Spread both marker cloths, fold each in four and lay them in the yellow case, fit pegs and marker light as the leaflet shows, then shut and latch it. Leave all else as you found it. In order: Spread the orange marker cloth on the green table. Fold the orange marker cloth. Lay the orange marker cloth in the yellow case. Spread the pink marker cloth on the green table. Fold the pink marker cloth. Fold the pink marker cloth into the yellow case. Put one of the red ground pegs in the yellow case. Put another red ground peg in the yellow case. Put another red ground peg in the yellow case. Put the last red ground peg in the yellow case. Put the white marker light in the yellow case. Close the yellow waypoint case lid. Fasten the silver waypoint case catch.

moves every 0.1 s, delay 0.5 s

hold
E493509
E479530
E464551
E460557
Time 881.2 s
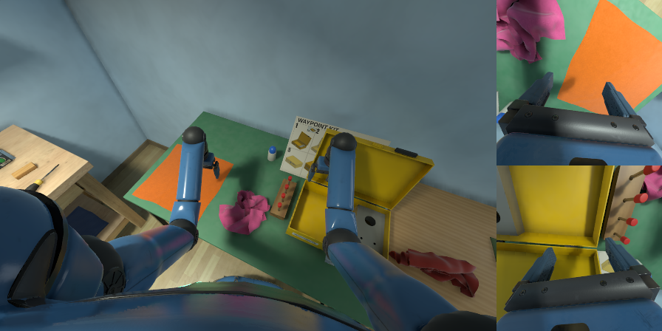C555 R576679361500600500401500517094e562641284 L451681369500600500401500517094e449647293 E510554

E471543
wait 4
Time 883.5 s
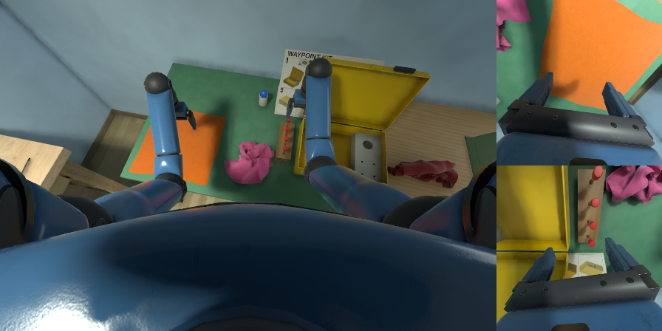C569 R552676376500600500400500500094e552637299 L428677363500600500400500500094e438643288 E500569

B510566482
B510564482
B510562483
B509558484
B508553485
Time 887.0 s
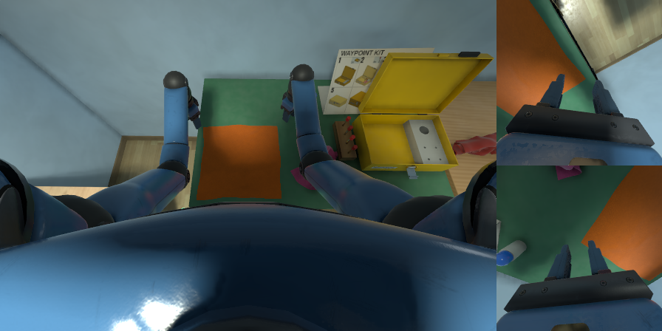C569 R541688382500600500436500423034e548634303 L438689376500600500435500576054e442638297 E500569

R491508504500480500500 L508508510500520500500
R494505503501488500500 L504505506501512500500
R497503501500494500500 L502502503501506500500
R499500500500498500500 L501500501500503500500
hold
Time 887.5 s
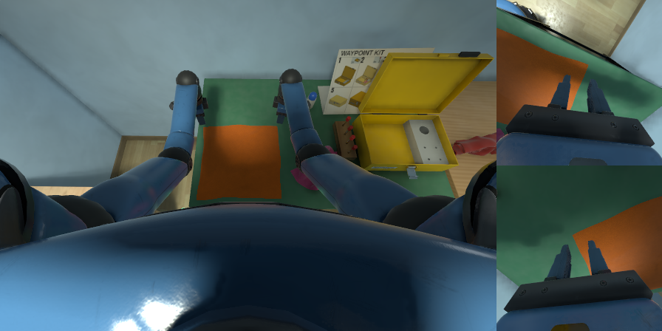C569 R534696386500600499488499401034e544630307 L444696385499600500487500599034e445632306 E500569

R500500500
hold
hold
L500500500
R500505500e501506499 L500505500e500506500
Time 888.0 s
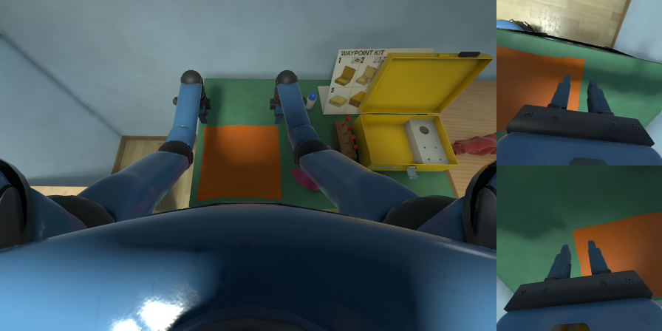C569 R532698387500600500500500400034e544629309 L446698387499600500500500600034e445630308 E500569

R500513500e500514499 L500513500e500514500
R500519500e500520499 L500519499e500520499
R500520500e500521499 L500520500e500521499
R500517500e501518499 L500517500e500518500
R500509500e500511500 L500509500e500510500
hold
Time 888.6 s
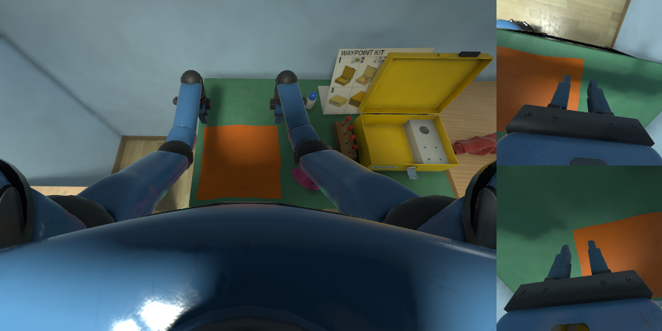C569 R532698387500600500500500400034e543630309 L446698387499600500500500600034e445631308 E500569

hold
hold
hold
R500502500 L500501500
R500509500 L498509499
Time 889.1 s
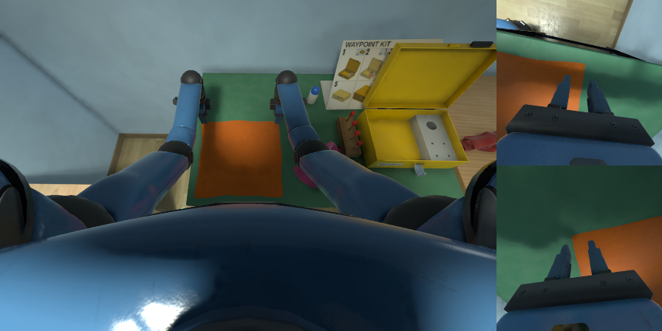C569 R532698387500600500500500400034e543629308 L446698387499600500500500600034e445630307 E500569

R499516500 L496517498500500499500
R499521500 L496521497
R499522500 L496522497
R499516499 L497516498
R500509500 L499508499
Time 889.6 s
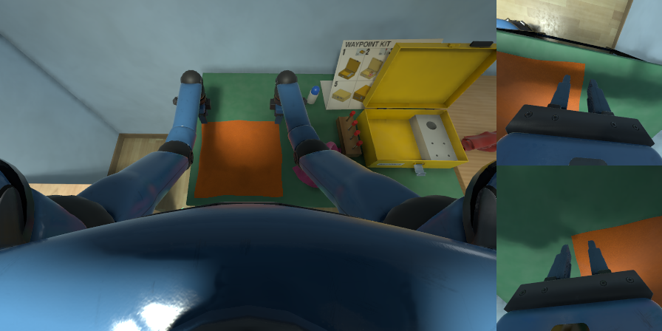C569 R532698387500600500500500400034e543629309 L446698387499600500500500600034e445630308 E500569

L501503500
hold
R500501499500499500500
hold
hold
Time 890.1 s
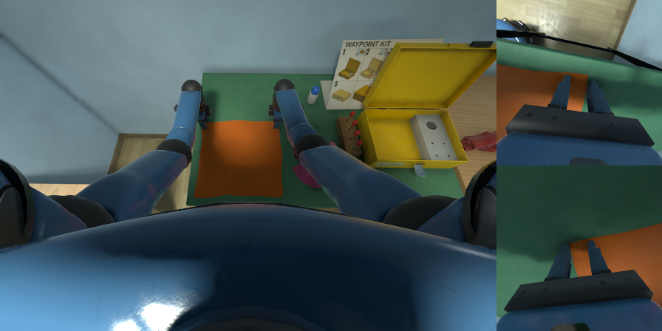C569 R532709387500600500500500400034e543626312 L444709386500600500500500600034e444629309 E500569

L500501499
R500502500
R500503500
hold
hold
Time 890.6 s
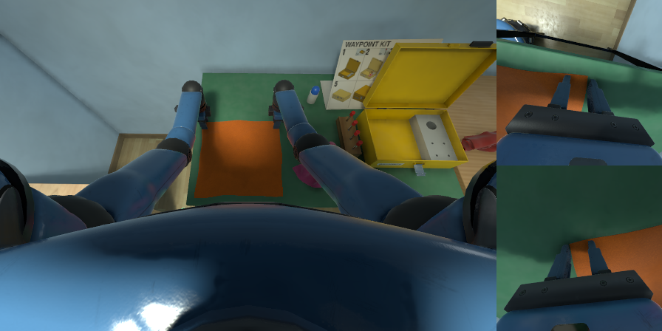C569 R532709387500600500501500400034e543626312 L444709386500600500500500600034e444629309 E500569

hold
R500503499500500500497 L500502501500500500497
hold
R500504499
L500501500
R500504500500500500497 L500501501500500500497
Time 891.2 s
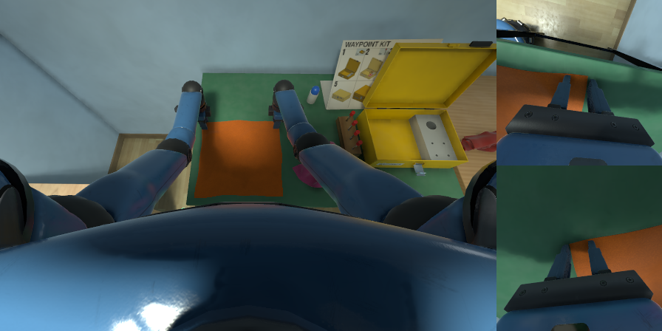C569 R531709388500600500501500400034e543626313 L444709386500600500500500600034e444629309 E500569

hold
R500504499500500500497 L500502501500500500497
hold
R500504500500500500497 L500501501501500500497
hold
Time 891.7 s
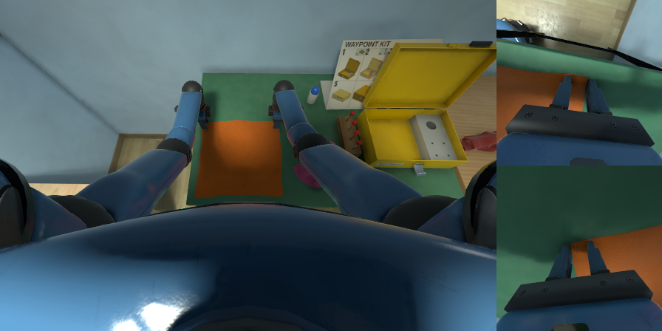C569 R531709388500600500501500400030e543626313 L444709386500600500500500600028e444629309 E500569

R501504499500500500497 L500502501500500500497
hold
R500504499500500500497 L500501501500500500497
hold
R500504500500500500497 L500502501500500500497
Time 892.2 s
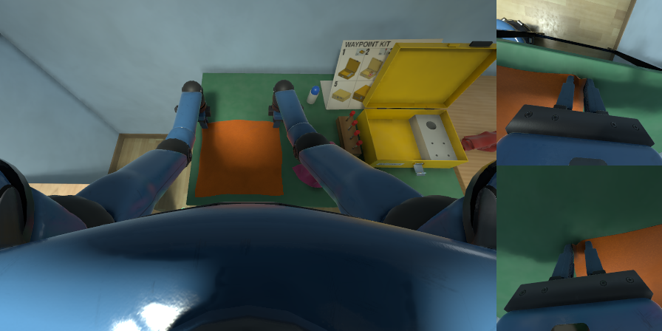C569 R531709388500600500501500400024e543626313 L444709386500600500500500600022e444629309 E500569

hold
R501504500500500500497 L500503501500500500497
hold
R500504499499500500497 L500502501500500500497
hold
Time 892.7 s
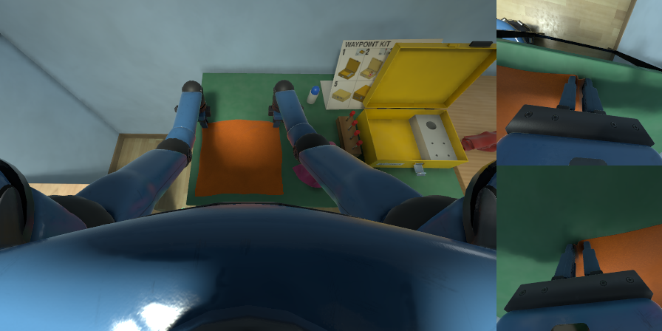C569 R531709388500600500501500400016e543626313 L444709386500600500500500600014e444629310 E500569

R500504500500500500497 L500502501501500500497
hold
R500504499500500500497
L500503501
hold
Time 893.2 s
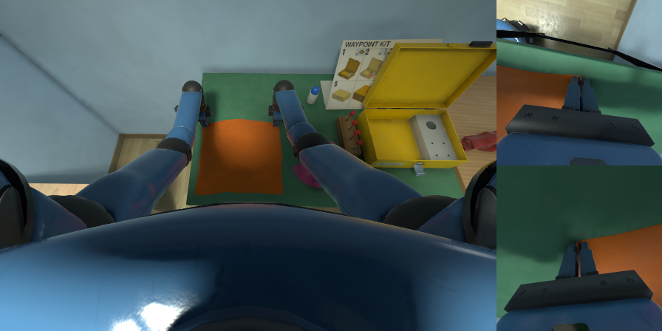C569 R531709388500600500501500400011e543626313 L444709386500600500500500600007e444629310 E500569

hold
L500502500
hold
hold
R500500497502500500500 L500498498501500500500
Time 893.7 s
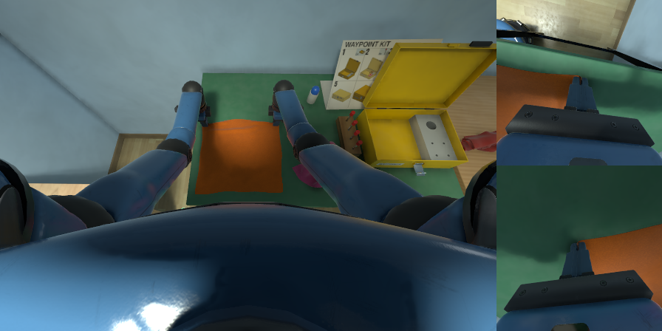C569 R531709388500600500501500400003e543626313 L444709386500600500500500600002e444630309 E500569

R500495494504500500500 L500493495503500500500
R500485490506500501500 L500484491507500500500
R500477486509500501500 L500477487509500500500
R501472480511500500500 L500472480511500500500
R501469476512500500500 L500469476512500500500
R500467472512500500500 L500467472512500500500
